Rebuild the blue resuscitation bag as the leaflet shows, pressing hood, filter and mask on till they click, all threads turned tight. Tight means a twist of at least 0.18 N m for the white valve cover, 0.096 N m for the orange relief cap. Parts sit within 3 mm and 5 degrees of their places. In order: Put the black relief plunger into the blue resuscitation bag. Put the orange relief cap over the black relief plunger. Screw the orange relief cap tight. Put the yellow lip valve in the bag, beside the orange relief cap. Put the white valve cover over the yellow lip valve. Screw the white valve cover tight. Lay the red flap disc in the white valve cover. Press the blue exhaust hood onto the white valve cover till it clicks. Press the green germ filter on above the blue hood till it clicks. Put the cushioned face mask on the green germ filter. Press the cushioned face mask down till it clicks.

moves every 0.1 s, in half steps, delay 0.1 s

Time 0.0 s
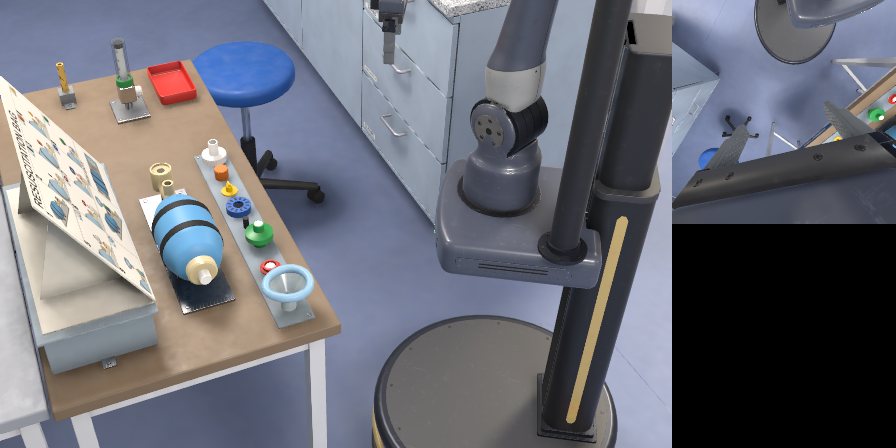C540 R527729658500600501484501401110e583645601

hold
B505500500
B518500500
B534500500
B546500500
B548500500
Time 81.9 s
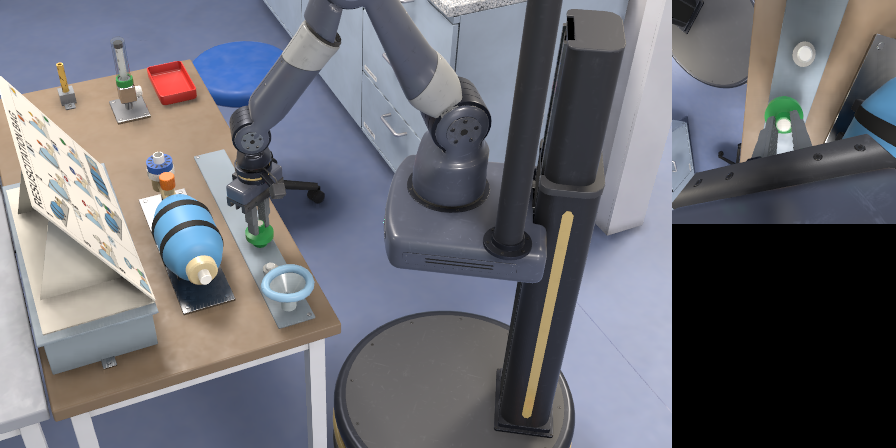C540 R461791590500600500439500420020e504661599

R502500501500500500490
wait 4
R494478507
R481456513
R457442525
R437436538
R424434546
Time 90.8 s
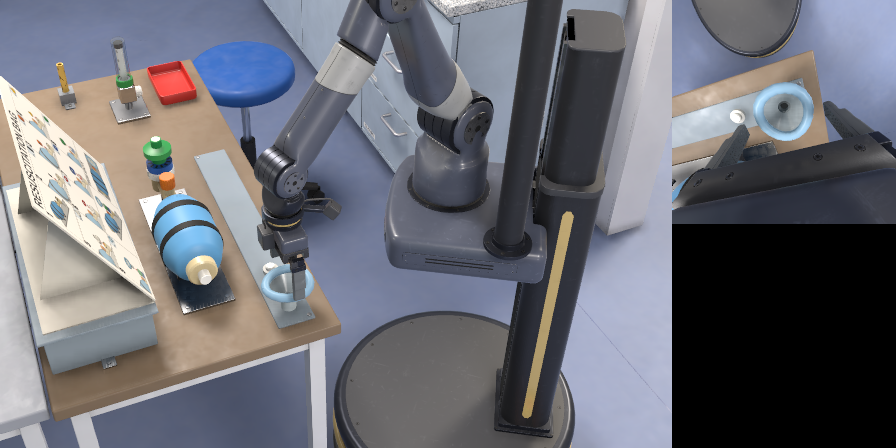C540 R477783547500600500539500408103e517659579

R501524502
R501516502
R501510502
hold
hold
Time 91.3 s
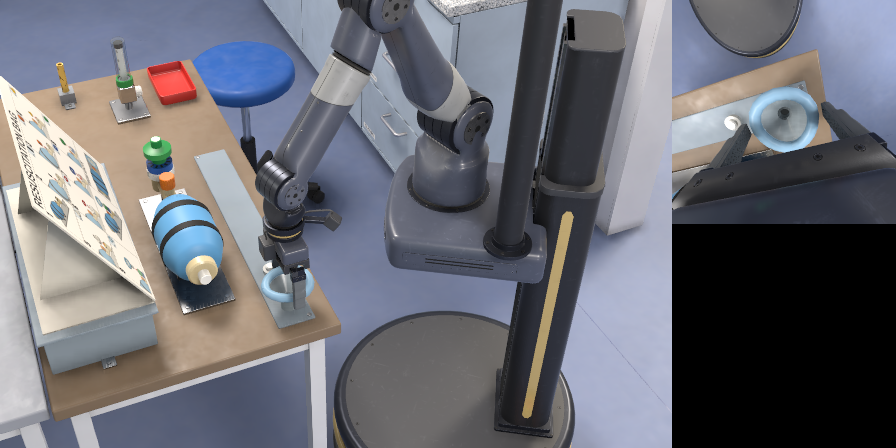C540 R477788547500600500539500408103e515661577

R500498500500500500478
hold
hold
R501500502
hold
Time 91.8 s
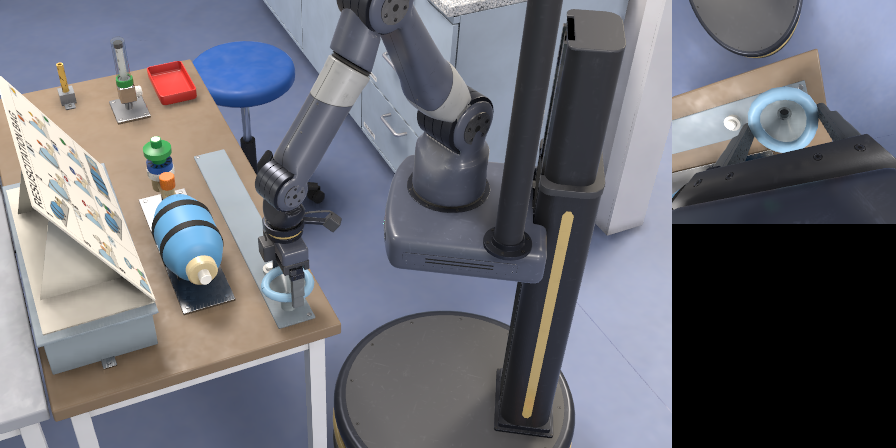C540 R477788547500600500539501408090e515661577

hold
R501476502
R498450506
R486428519
R469422535
R448428558
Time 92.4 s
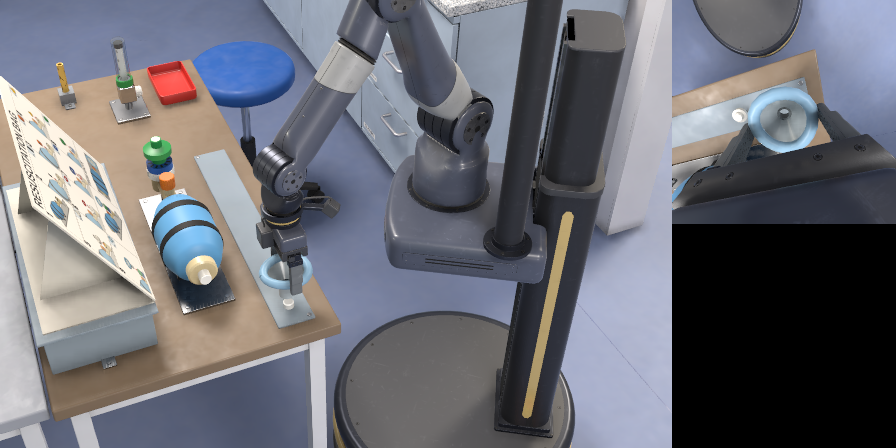C540 R475776550500600500539500408090e521655585

R432438576
R422444588
R422452590500500500500
R419454591
R417456590
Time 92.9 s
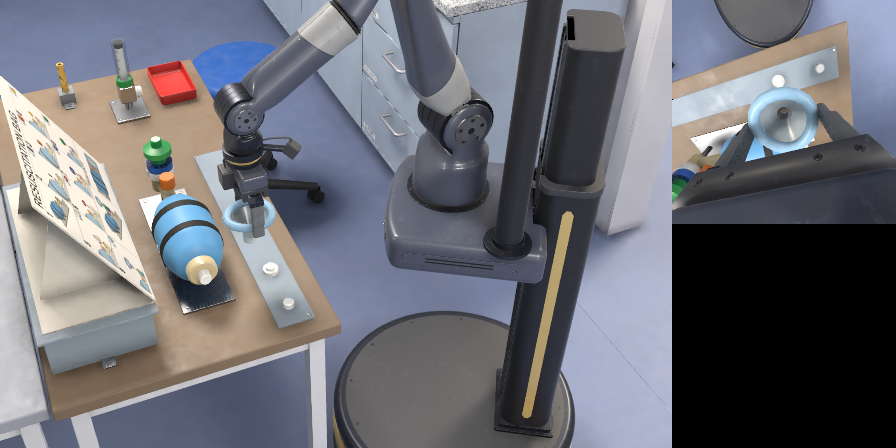C540 R458762568500600500539500408090e520653595

R417456592
R419460591500502500500
R419462591
R421464591
R419464593
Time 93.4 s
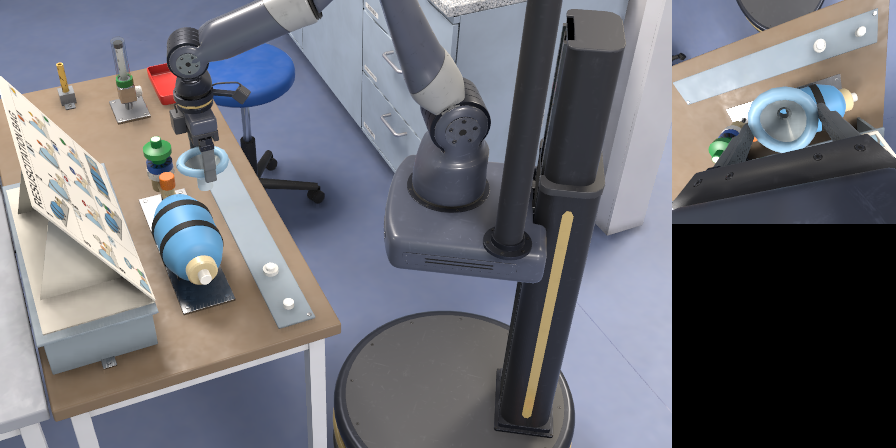C540 R433749595501600499538499407090e508658605

R419466591
R426472582
R437478573
R455490554
R469498535
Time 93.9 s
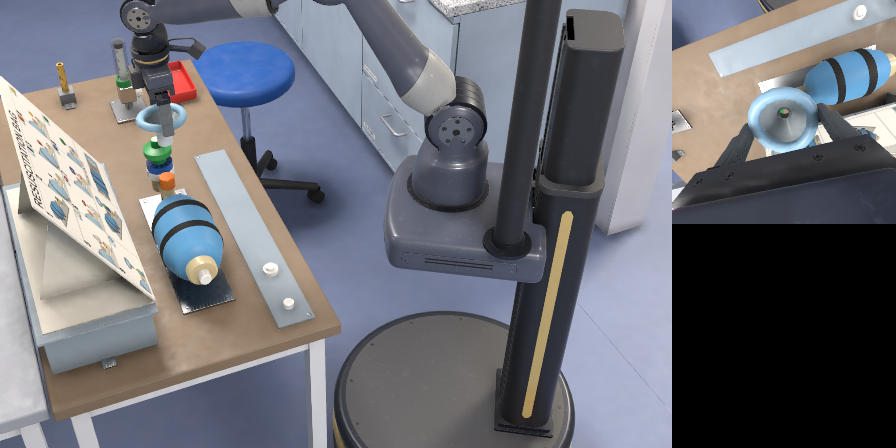C540 R413742617501600500538499407090e495668613

R485504516
R498506506
R504506501
hold
hold
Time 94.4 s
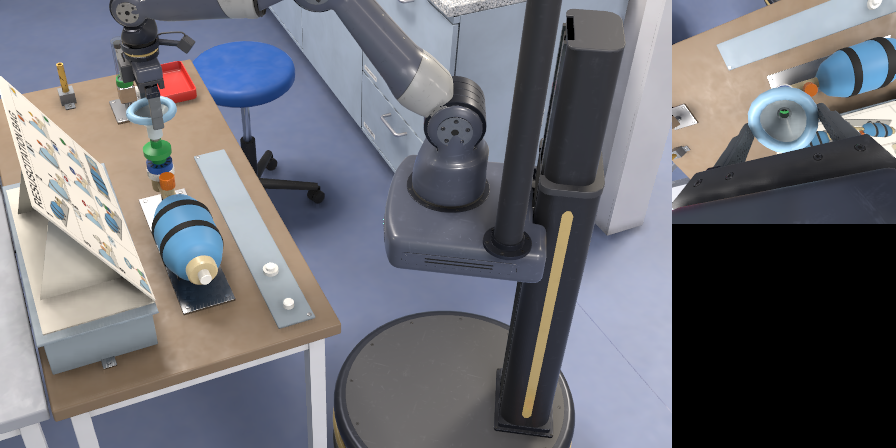C540 R410743621501600500538500407090e493670614

hold
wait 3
R502502501
R500506500
R500508500499498502500
R502508501
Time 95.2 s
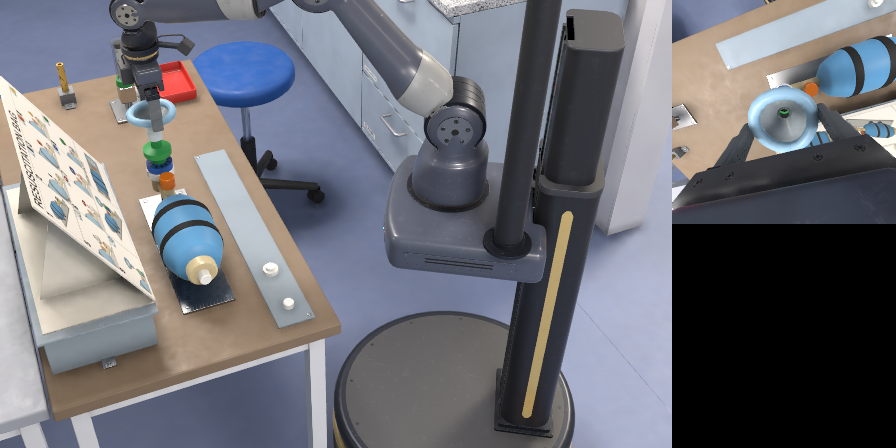C540 R410745620500600500538500408090e492670614

R504508501
R504510501
R502510501
R502508501
R502504501
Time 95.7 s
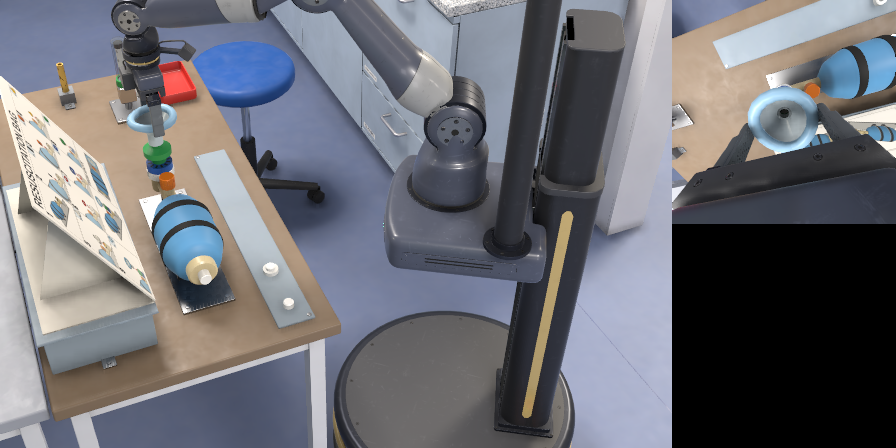C540 R410748621500600500539500408090e492671614

hold
hold
R502500501
R502508501
R504516501
R504522501
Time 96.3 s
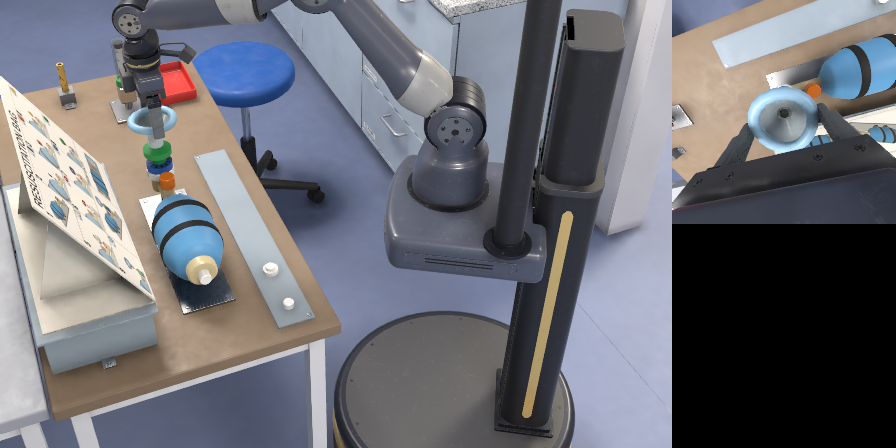C540 R410749621499600500539501408090e492671614

R502530501
R502534501
R504536501
R504536501
hold
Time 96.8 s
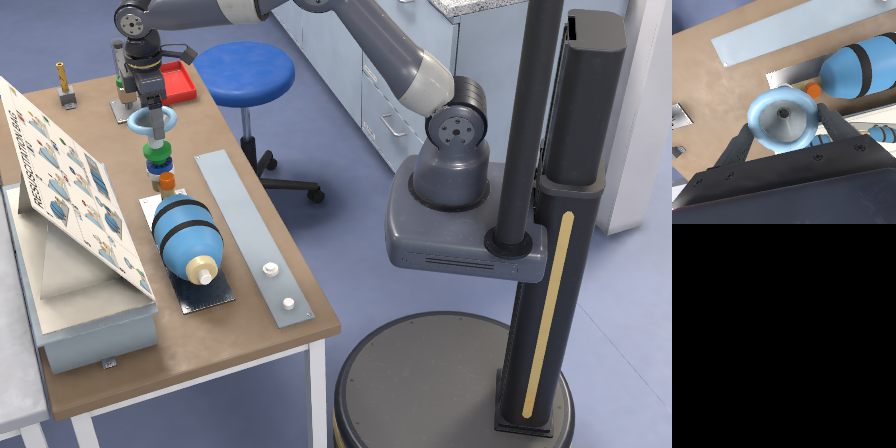C540 R410749620498600500539501408090e492670614

hold
R504536501
R504538501
R504540501
R504540501
R504540501
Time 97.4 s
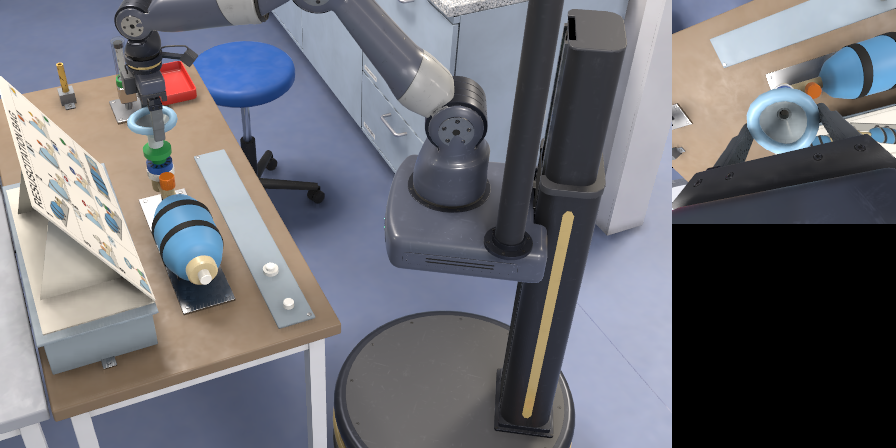C540 R410750620498600500539501408091e492671614

hold
hold
hold
R504516501
R504502501501500496516
R504498501
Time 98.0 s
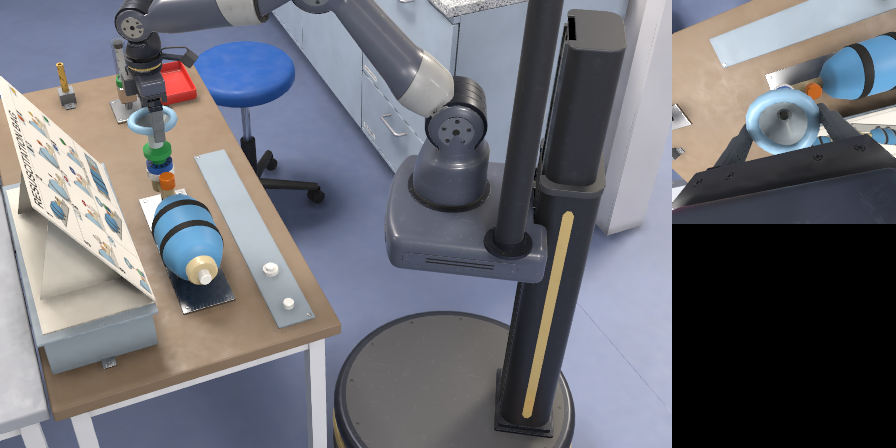C540 R410750621499600500539501408090e492671614

R502498501
hold
R502496501
R504484501
R504470501
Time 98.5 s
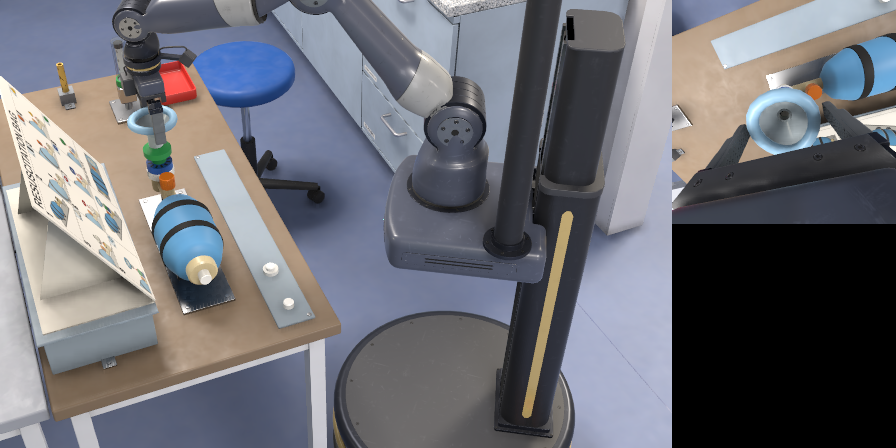C540 R410750621500600500539501408106e491671614

R502464501
R502466501
R502480501
R502492501
hold
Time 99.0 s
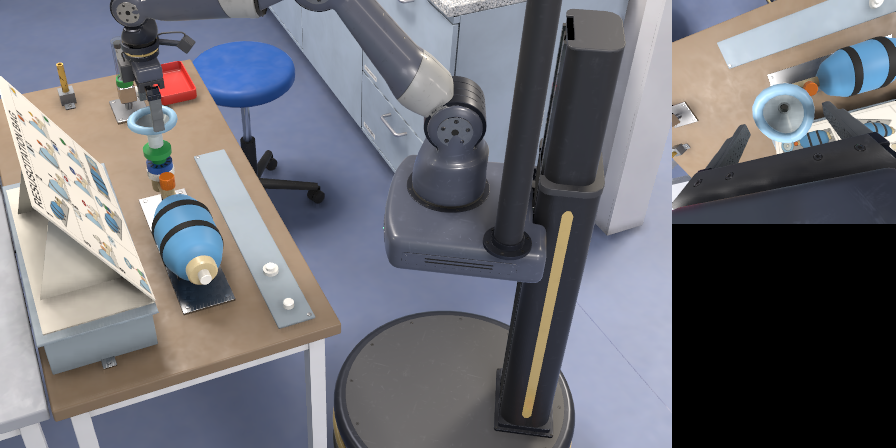C540 R410743621500600500539501408106e493670614

R502500501500500500460
hold
hold
hold
hold
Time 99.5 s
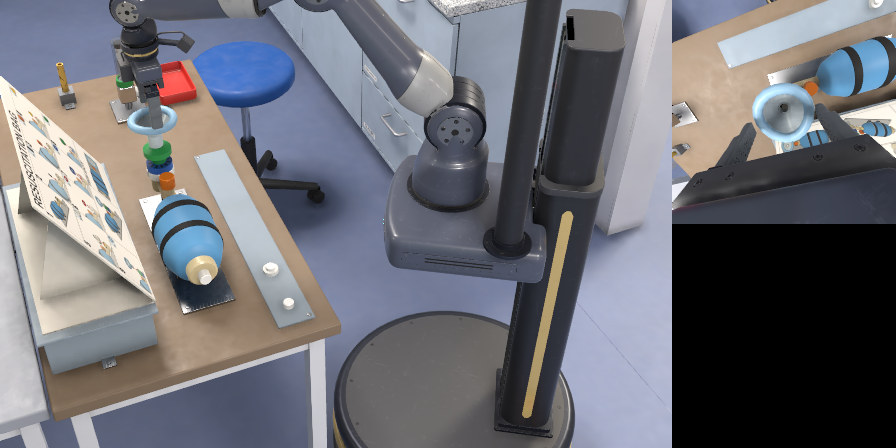C540 R410743621500600500539501408078e493670614

hold
hold
R504502501
R504506501
R502504501
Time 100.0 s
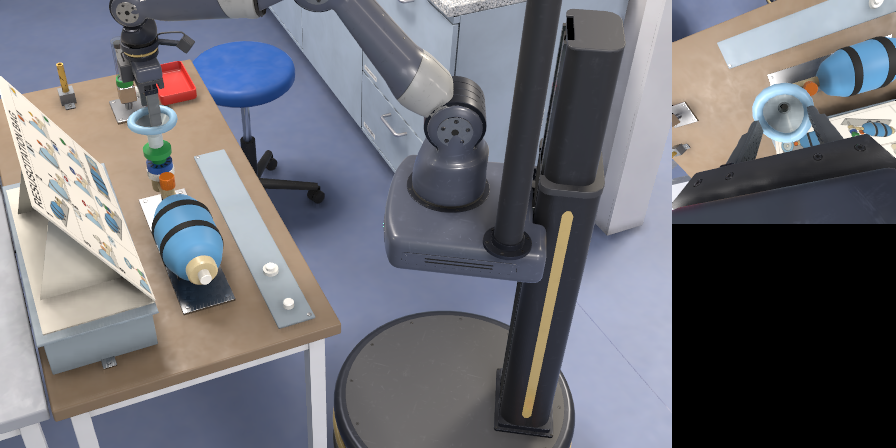C540 R410743621500600500539501408066e493670614

hold
hold
hold
R502510501
R504522501
R504530501
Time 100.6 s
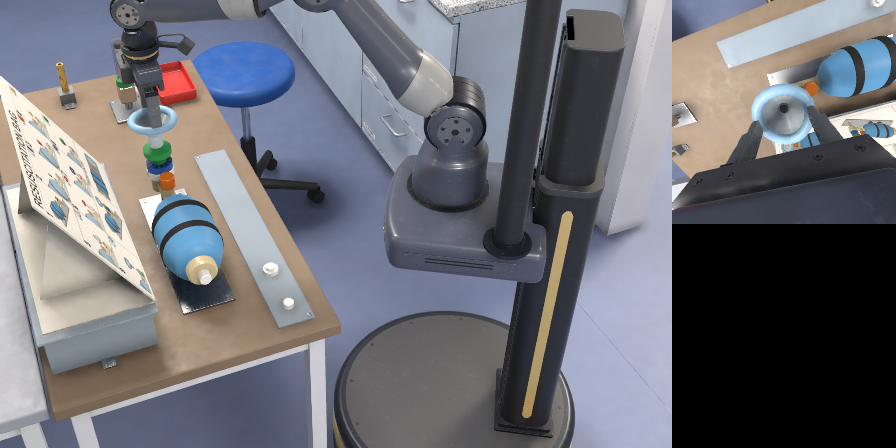C540 R410744620499600501539501408066e493670614

R504540501
R502546501
R502548501
R502550501
hold
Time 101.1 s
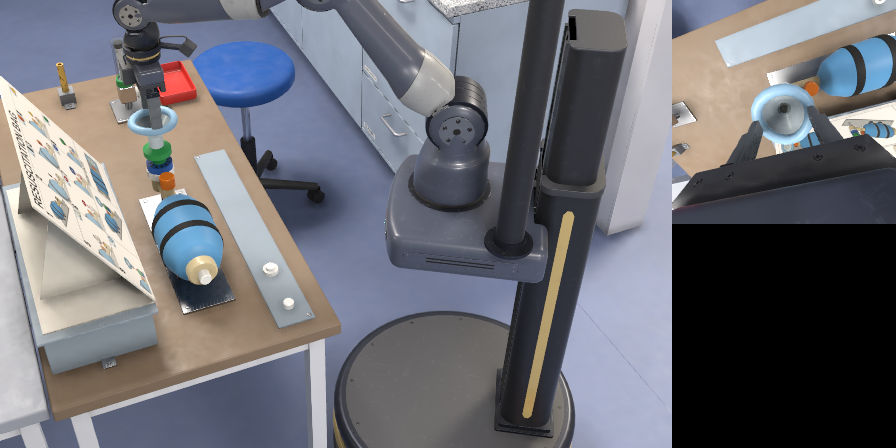C540 R410745620498600500539501408066e492670614

hold
R502524501
R501502502
R502492501
R502486501500500500540
hold
R502494501
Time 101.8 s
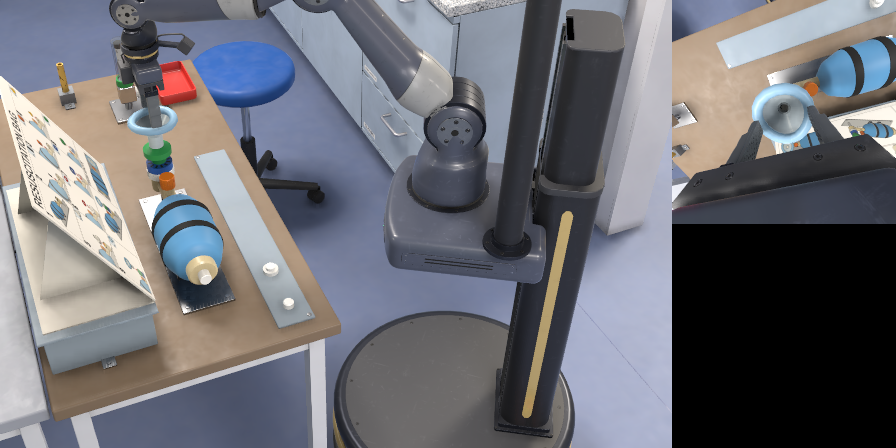C540 R410743620500600500539500408075e493670614

hold
hold
hold
R504502501
R504510501
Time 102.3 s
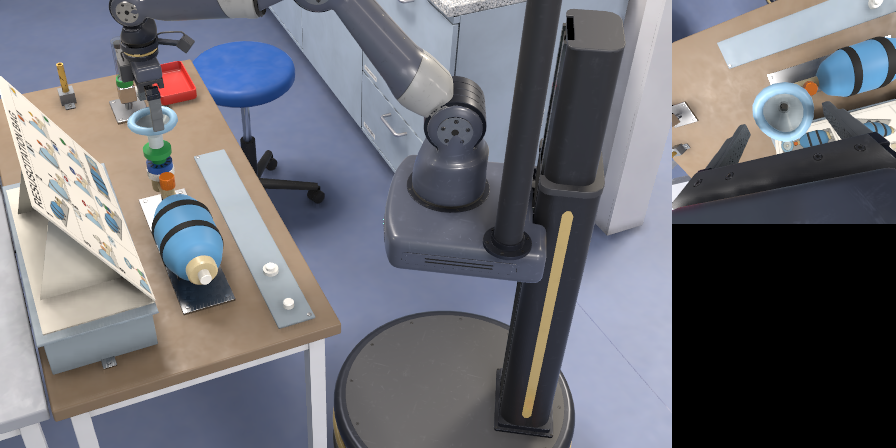C540 R410743620500600500539500408106e493670614

R502520501
R502524501
R502522501
R504512501
R502506501
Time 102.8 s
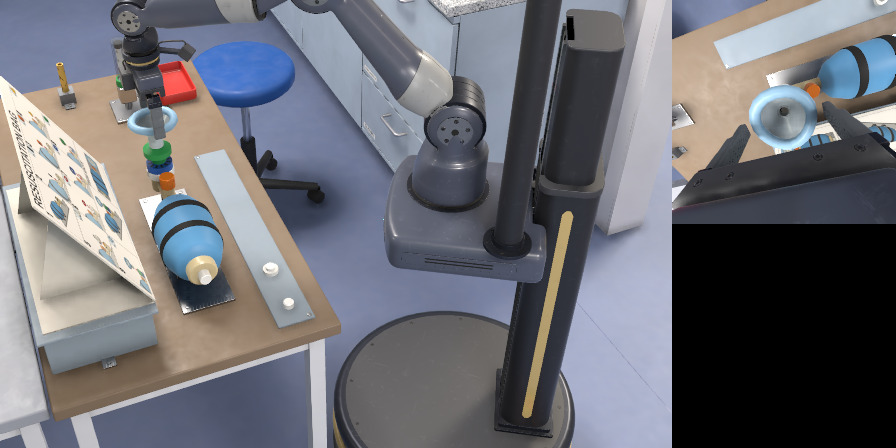C540 R410748620500600500539500408106e492671614

hold
hold
R504498501500500500475
hold
hold
